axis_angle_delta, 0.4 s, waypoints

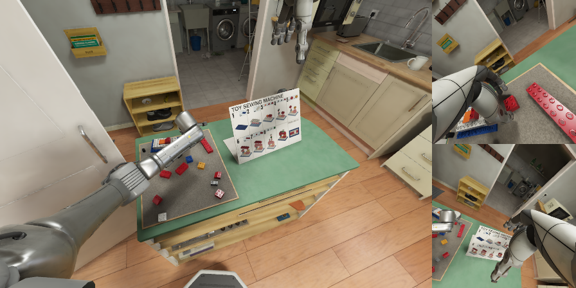R 585 -145 590, 0 0 -100, 99 16 0, 104, tips 9 -10 133, 25 112 135, 6 113 135, -11 113 131. L 798 185 54, 0 0 -100, -92 -39 0, 51, tips 13 -17 134, 25 -85 136, 7 -84 135, -11 -43 71. Base. Camera 137 3 736, 67 3 -74, 4 -100 0

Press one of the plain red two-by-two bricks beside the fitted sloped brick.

right position: 0.0 0.0 0.0; rotation: -0.68 -0.73 -0.06 0.1; middle: 0.0 0.0 0.0
left position: 0.0 0.1 -0.9; gripper: 4.8; thumb: 0.0 -0.3 0.0; index: 0.0 0.4 0.0; middle: 0.0 0.3 0.0; ring: 0.0 0.0 0.0
base: 0.0 0.0 0.0
